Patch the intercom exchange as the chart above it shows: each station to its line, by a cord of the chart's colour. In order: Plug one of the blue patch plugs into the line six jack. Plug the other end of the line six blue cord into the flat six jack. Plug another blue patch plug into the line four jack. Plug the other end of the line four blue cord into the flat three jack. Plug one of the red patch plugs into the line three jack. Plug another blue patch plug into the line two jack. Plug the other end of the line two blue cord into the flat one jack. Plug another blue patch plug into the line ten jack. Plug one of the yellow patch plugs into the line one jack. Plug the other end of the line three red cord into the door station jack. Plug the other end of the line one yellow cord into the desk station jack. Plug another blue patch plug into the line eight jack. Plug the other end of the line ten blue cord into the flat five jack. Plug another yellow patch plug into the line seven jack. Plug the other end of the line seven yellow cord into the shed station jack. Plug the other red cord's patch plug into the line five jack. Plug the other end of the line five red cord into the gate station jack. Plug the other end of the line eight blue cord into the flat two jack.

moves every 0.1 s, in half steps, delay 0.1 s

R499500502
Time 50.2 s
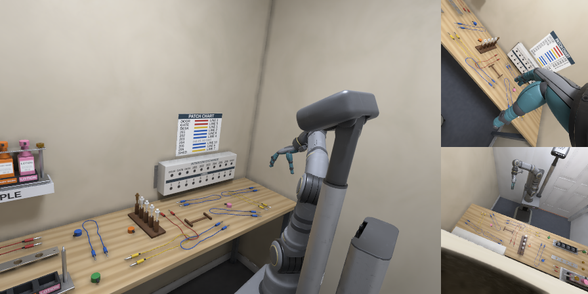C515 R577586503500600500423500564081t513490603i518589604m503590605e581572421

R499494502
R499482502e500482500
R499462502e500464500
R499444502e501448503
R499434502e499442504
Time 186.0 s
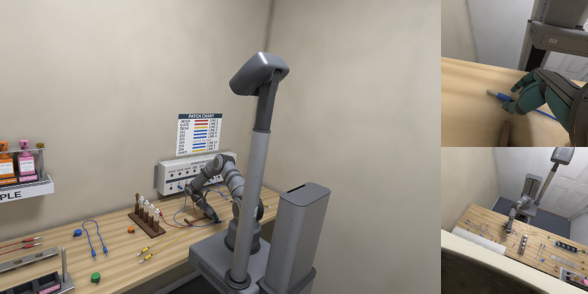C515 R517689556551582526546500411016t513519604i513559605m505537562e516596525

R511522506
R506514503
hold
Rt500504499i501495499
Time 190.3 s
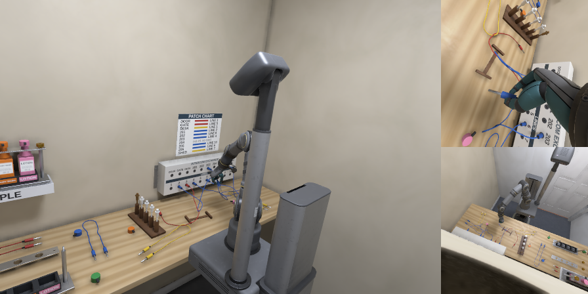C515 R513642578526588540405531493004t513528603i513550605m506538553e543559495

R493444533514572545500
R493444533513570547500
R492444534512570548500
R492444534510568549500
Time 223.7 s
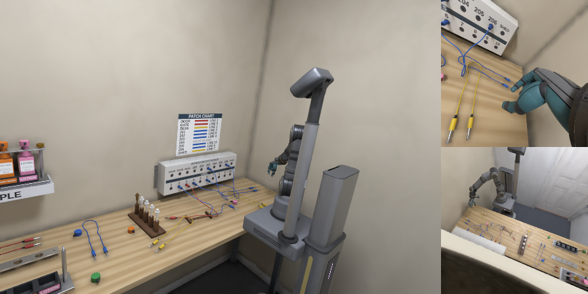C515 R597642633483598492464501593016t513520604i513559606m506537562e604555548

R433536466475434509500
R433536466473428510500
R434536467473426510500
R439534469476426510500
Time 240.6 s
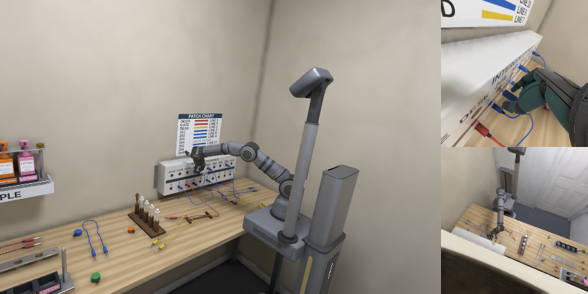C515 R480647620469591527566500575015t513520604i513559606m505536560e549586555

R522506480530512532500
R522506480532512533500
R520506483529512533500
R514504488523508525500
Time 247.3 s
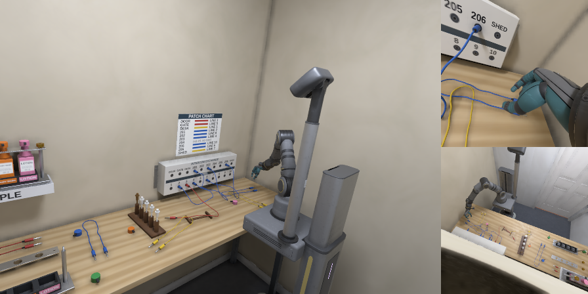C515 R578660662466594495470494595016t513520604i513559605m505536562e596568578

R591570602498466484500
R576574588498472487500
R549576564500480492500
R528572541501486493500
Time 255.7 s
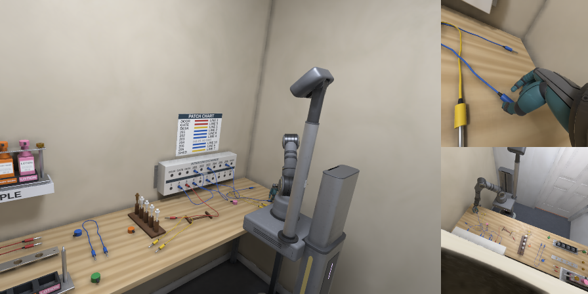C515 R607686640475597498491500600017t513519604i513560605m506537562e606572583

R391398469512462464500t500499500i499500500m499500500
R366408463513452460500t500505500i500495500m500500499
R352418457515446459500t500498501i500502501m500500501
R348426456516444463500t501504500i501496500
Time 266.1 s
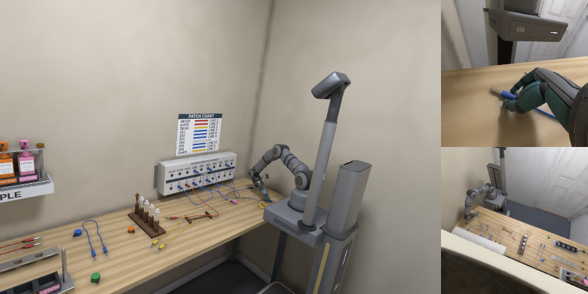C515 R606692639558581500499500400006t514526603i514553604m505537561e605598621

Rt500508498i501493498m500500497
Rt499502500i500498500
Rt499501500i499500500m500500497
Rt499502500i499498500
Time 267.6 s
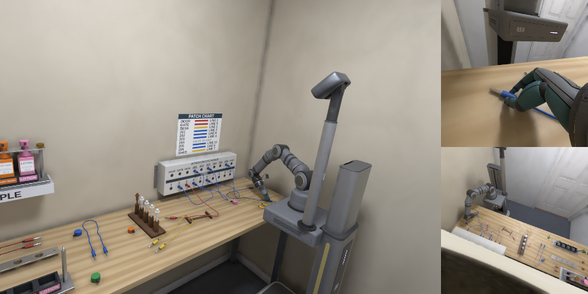C515 R606692639558581500499500400003t514529604i513550605m506538553e605598621

R501482501
R501460501501502499500
R500440506509516503500t501511497i502490496
R499428510517532508500t500505499i501494498
R497426514526550514500t501504499i501496498
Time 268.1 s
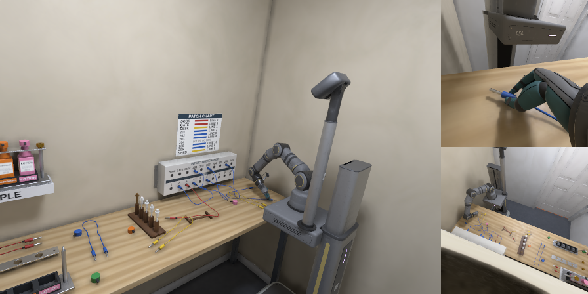C515 R606687639558581499498501400003t513529604i513550605m506538553e605595620

R496426518530562515500
R496428521531570517500
R496432524531572517500t500506499i500494499
R496438527529574517500
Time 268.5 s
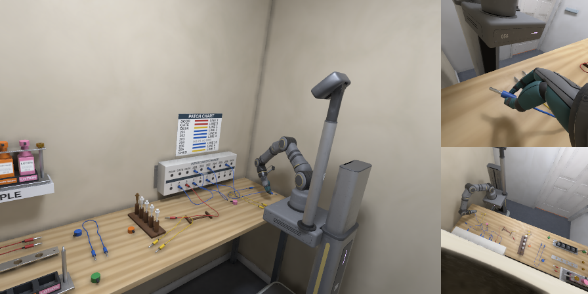C515 R605676642552586496469514406004t513528604i514550604m506538553e613583616

R495442528526576517500
R495446528523576517500t501507498i501493498
R493448530521578515500
R495450528519578515500
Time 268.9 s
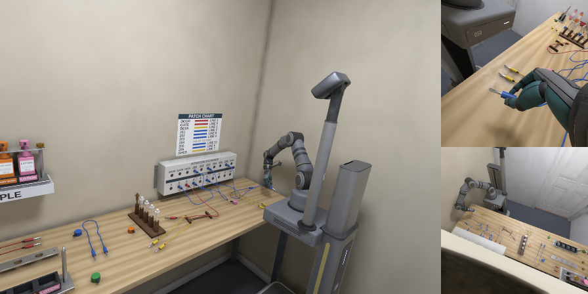C515 R604667646541591490433522429003t512528604i513550605m506538553e620574611

R495452528516578515500
R493454530513578515500
R492454528510580515500
R490456527509580517500
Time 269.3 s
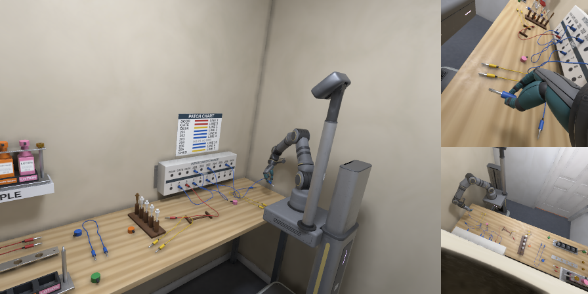C515 R602660650528595485409521465003t512528604i513550605m506538553e625568605

R486456526507580518500
R485458524504578518500
R481458523504578518500
R476460522500580520500
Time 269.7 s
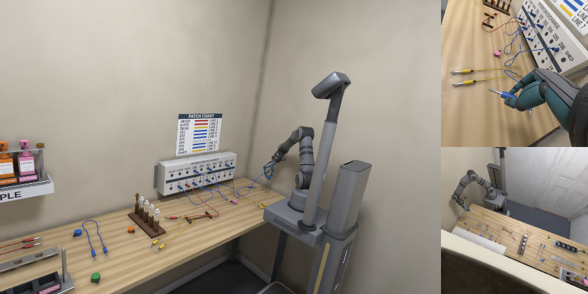C515 R600653654512597480401513507003t512528604i513550605m506538553e629563599

R471462519499580521500
R465468516496578521500
R459472510493578521500
R453480505489576523500t502507498
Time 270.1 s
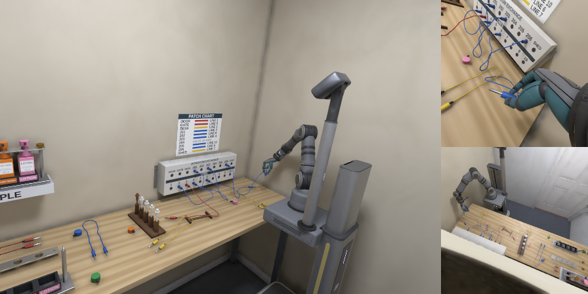C515 R595647657492597479412503547003t513528604i513550605m506538553e630559591

R449486501488576524500t502508498i501492498
R445492496485576524500t502510497i501491497
R443498495483576523500t502511496i502489496
R440504492479576521500t502513496i502487495
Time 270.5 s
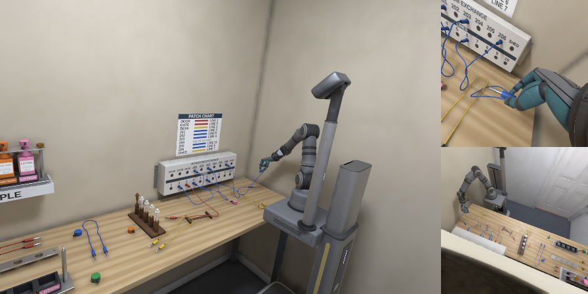C515 R587644657472594480438498578003t513529604i513550605m506538553e629557585

R440510492478576520500t502514495i502486495
R438516492479576519500t502516494i503485494
R438524495478578517500
R438534501478578514500
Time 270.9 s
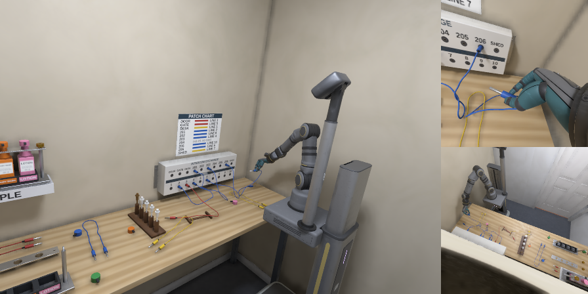C515 R577645656454588485474503597002t514529604i513550605m506538553e627556581

R439542505478578512500
R444550509479578507500
R445554513479578505500
R445558519483578503500
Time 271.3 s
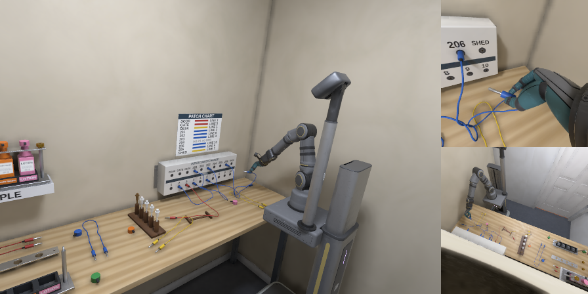C515 R567651657444583496515515598002t514529604i515550605m506538553e623557584

R444560526486578503500
R442558533489576503500
R441554540493570504500
R443546545497552503500
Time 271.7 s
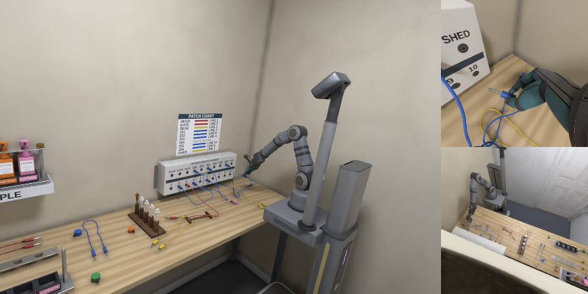C515 R558660661444582512553524582002t514529604i515550605m506538553e614563594

R447538546499534501500
R455528543
R467520534
R478512523501502501500
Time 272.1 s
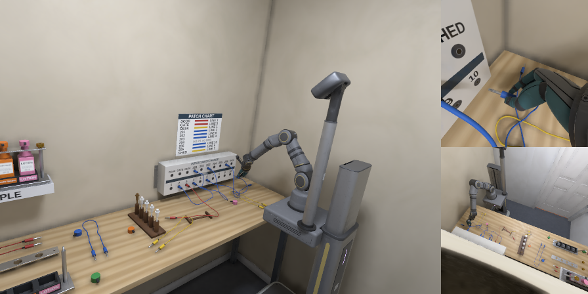C515 R550667669448582523570526567002t514529604i515550605m506538553e605572602

Rt502510497i500489496
Rt502506499i499493498
Rt502506498
Ri501494498
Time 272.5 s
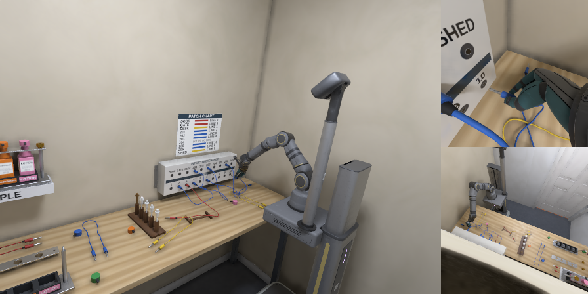C515 R547668671448582524571526566003t514529604i513550605m506538553e603575604

Ri501493498
R500498503501500501500
R497496509507498507500
R493496513511496511500
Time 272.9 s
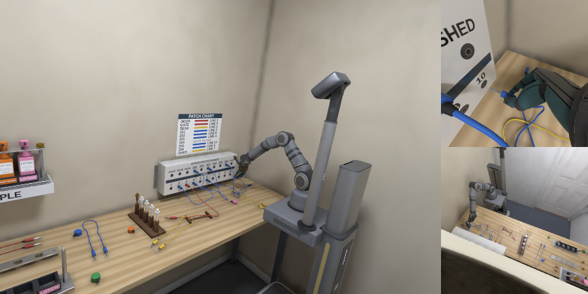C515 R547668672447582524570526566003t515529604i513550605m506538553e603575604

R490498516511496511500
R490498516
R487500516t499506498
R487498516
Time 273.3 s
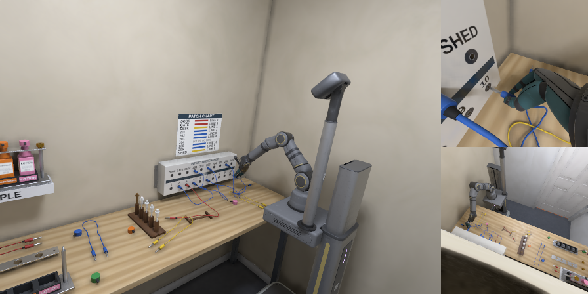C515 R546668674443577528568526569003t515529604i513550605m506538553e602575603

R489500514
R490498513
R493500510
R493498507
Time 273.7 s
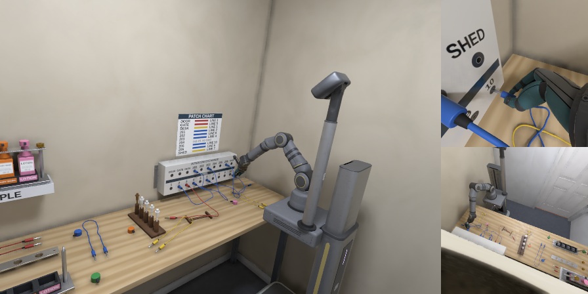C515 R544668676443577528568526569003t514529604i513550605m506538553e601577605

R494498506
R493498507
R493500507
R493500507t501508498i502491497
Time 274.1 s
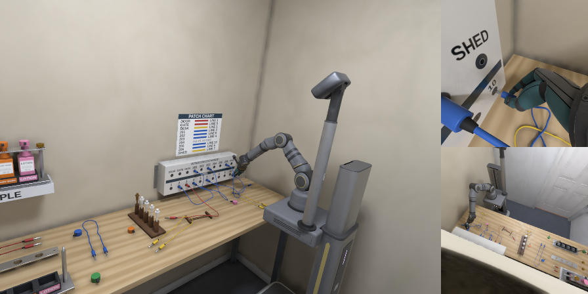C515 R543668677443577528568526569003t513529604i513550605m506538553e601578605

R493500507t502509497i502489496
R493500507t502511497i502488495
Rt502513496i502487495
Rt502514495i502486494
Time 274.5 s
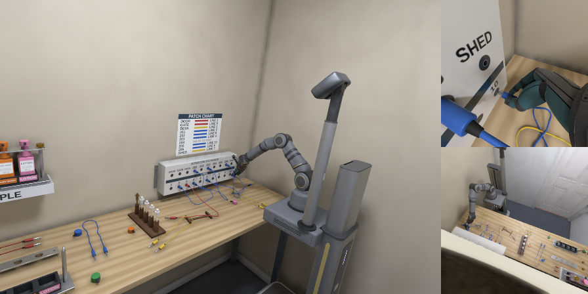C515 R542668678443577528568526569002t513529604i513549605m506538553e601578606

Rt503515494i503486494
hold
Rt503515495
hold
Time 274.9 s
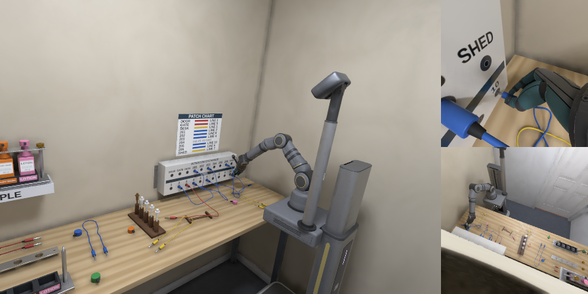C515 R542668678443577528568526569001t513530604i515549605m506538553e601579606

Rt502511497i501489496
Rt501504499i500496499
Rt500500499i500501500
Rt500499500i500501500
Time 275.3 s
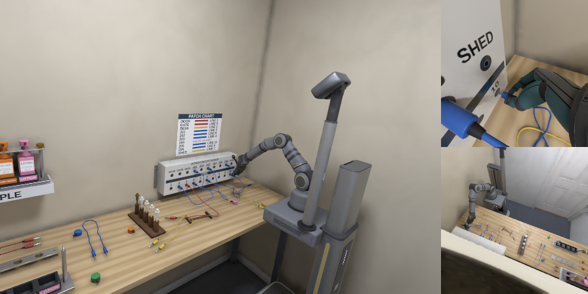C515 R542668678443577528568526569002t513529604i515549605m506538553e601579606

Rt500498500i500502500
Rt500498500i500502500
Rt500494500i500506500m500500501
Rt500494500i499506500m500499505
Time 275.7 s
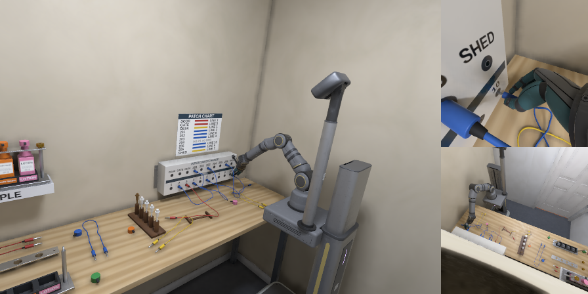C515 R542668678442577528568526569006t513527604i515552605m506538553e601579606

Rm500498506
Ri498502500m500499506
R501500499m500500505
R510502490504504504500t500499500
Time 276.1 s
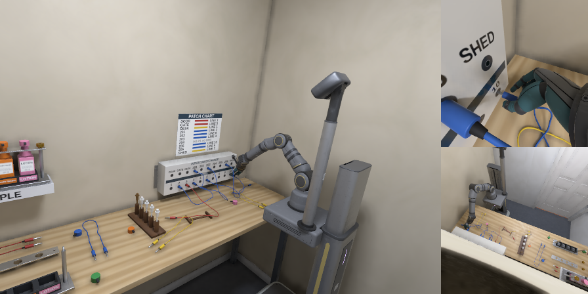C515 R542668678442577528568526569013t513521604i514558605m506536559e601579606

R517504480510508510500
R521506476513512515500
R521508476514512517500
R517506483512510514500
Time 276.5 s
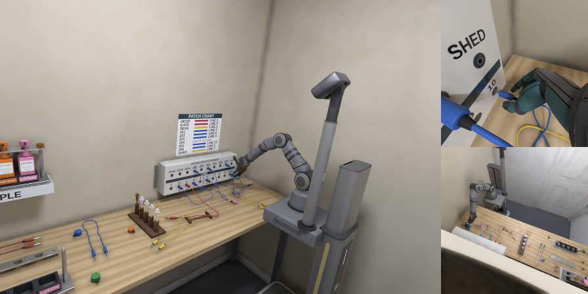C515 R543668676441574533569526568014t513521604i513558605m506537562e600577604

R510504490507506507500
hold
hold
hold
